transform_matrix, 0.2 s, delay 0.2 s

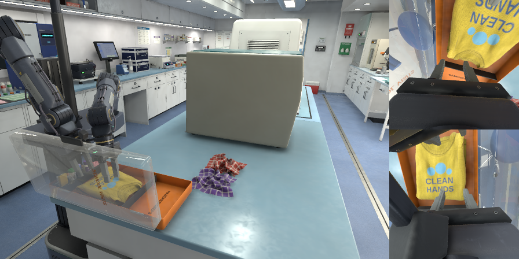R 382 -338 107, 28 9 -96, -1 -100 -9, 45. L 506 -337 106, 24 -15 -96, -8 98 -17, 45. Base. Camera 1073 -946 579, -35 87 -34, 93 38 2
right matrix: 0.961 -0.006 0.276 0.382 -0.031 -0.996 0.087 -0.338 0.275 -0.092 -0.957 0.107; gripper: 0.045
left matrix: -0.966 -0.081 0.244 0.506 -0.120 0.981 -0.150 -0.337 -0.228 -0.174 -0.958 0.106; gripper: 0.045
base: 0.000 0.000 0.000

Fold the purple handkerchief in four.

right matrix: 0.962 -0.050 0.268 0.382 -0.074 -0.994 0.080 -0.337 0.263 -0.097 -0.960 0.111; gripper: 0.041
left matrix: -0.961 -0.145 0.234 0.508 -0.183 0.971 -0.153 -0.322 -0.205 -0.190 -0.960 0.111; gripper: 0.041
